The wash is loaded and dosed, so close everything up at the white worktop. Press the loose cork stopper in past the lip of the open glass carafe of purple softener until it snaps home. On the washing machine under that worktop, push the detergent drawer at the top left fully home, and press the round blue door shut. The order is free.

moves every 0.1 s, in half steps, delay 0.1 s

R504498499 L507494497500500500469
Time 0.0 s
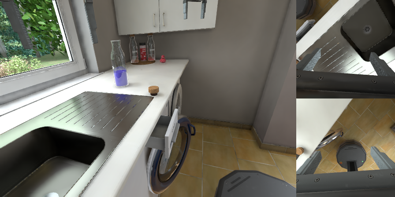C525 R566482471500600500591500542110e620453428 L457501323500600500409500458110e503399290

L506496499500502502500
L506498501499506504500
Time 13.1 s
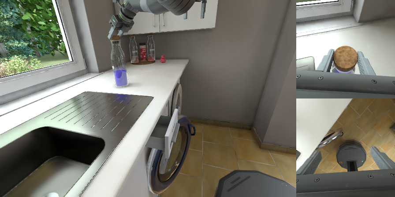C525 R566482471500600500591500542110e620453428 L453500455439562549564501577050e523472364

L504496499500500500525
L505498497
hold
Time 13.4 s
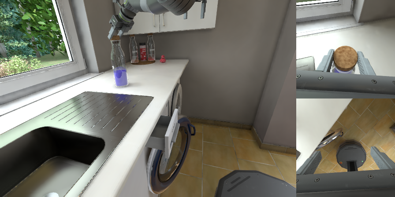C525 R566482471500600500591500542110e620453428 L453500455439562549564501577050e523472364

hold
hold
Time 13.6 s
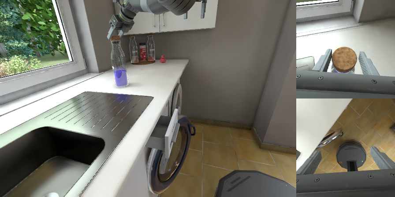C525 R566482471500600500591500542110e620453428 L453500455439562550564501577067e523472364

hold
hold
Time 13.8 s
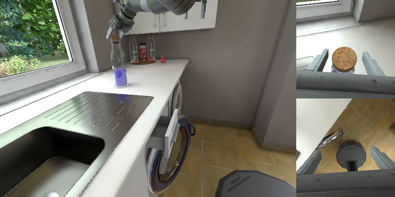C525 R566482471500600500591500542110e620453428 L453500455439562549564501577075e523472364

L504498499
R505498497
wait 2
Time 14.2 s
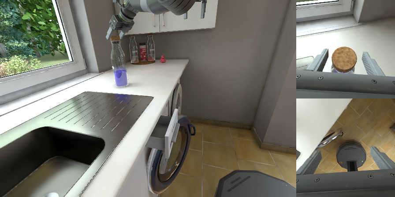C525 R566482471500600500591500542110e620453428 L453500455439562549564501577075e523472364

hold
L511488494
L520478487
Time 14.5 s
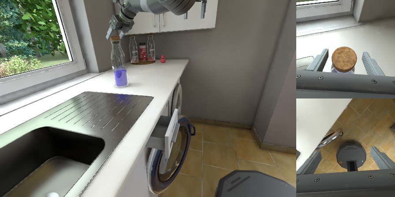C525 R566482471500600500591500542110e620453428 L453500455439562549564501577075e523472364

L532470476502498502500
L543468468503496507500
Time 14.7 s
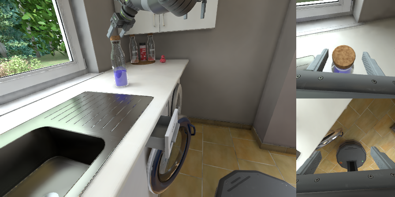C525 R566482471500600500591500542110e620453428 L455497453439562549563501577075e523473362

L556492460506494513500
L567520455508494517460
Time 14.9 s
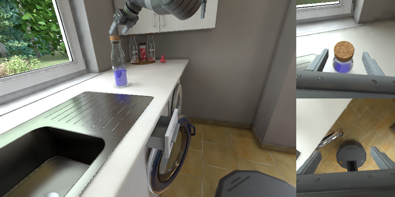C525 R566482471500600500591500542110e620453428 L460494449436559549562502578075e525476358

L569546455510496516460
L565560459510498514460
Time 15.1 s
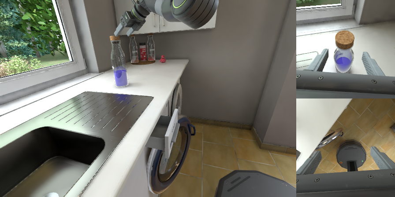C525 R566482471500600500591500542110e620453428 L468498444431553550560503580075e532482352

L562570461510498512460
L562572464510500512460
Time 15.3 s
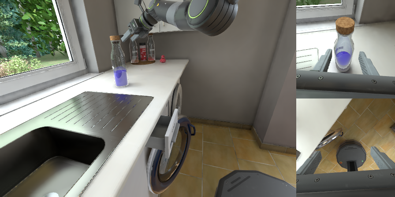C525 R566482471500600500591500542110e620453428 L474505440429548551559503580052e540488346

L563574467510502512460
L565574469509502509468
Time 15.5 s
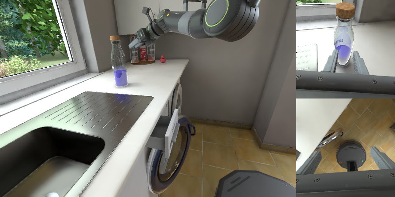C525 R566482471500600500591500542110e620453428 L481513436427543553559502580025e549493341

L567572469507502509500
L569568470507504509500
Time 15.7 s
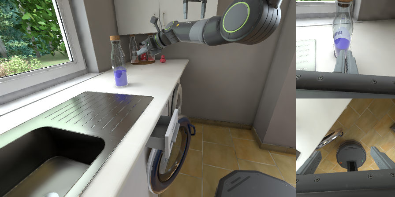C525 R566482471500600500591500542110e620453428 L488522433426539555560501580000e558495337

L572568466507506509500
L572566466507508507500
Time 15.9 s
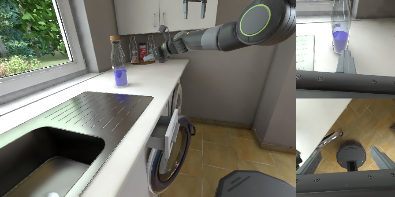C525 R566482471500600500591500542110e620453428 L495529429426535557561501579000e567497334

L572564462505510507500
L572560460503512505500
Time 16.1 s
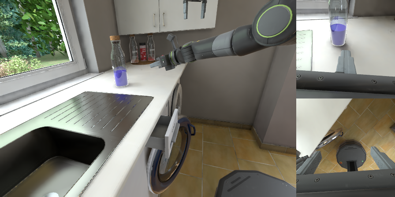C525 R566482471500600500591500542110e620453428 L503537425427531560564501577000e574497331

L572560460502516502500
L570560460500518500500
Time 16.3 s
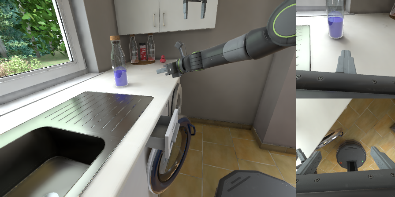C525 R566482471500600500591500542110e620453428 L511544421429530564567501574000e580497327

L574564464497520493500
L575568472493520491500
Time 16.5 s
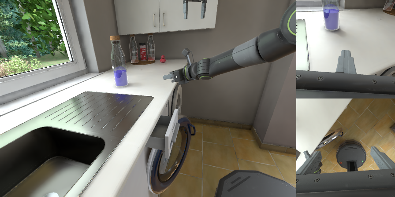C525 R566482471500600500591500542110e620453428 L519551417434531569573501569000e584497324

L577572485490518488500
L581576496488514484500
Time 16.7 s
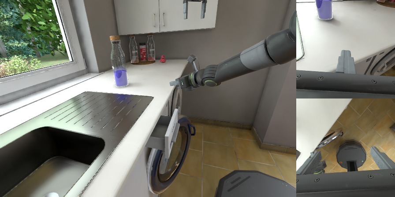C525 R566482471500600500591500542110e620453428 L527559414441536572577500563000e587496322

L584572506486512484500
L585566514486510484500
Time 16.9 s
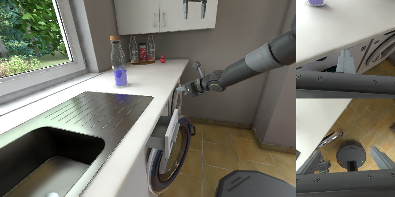C525 R566482471500600500591500542110e620453428 L536568414447543573580498560000e589496323

L581556516490508486500
L575546515492506489500
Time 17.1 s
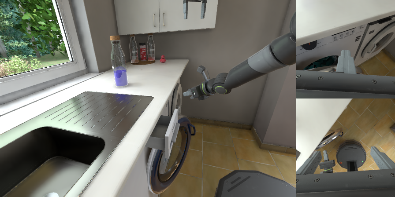C525 R566482471500600500591500542110e620453428 L545575416452549573582496557000e592496326

L557532510493504493500
L536518505497502495500
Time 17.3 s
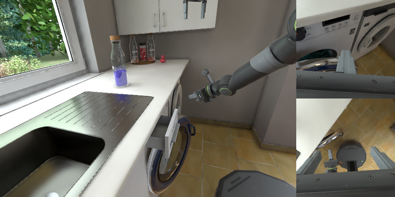C525 R566482471500600500591500542110e620453428 L553579417455553572583495555000e594496330

L518508501
hold
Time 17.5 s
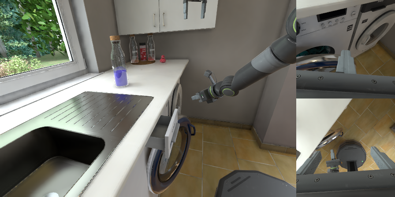C525 R566482471500600500591500542110e620453428 L556581418456554572583494555000e595496332

hold
hold
hold
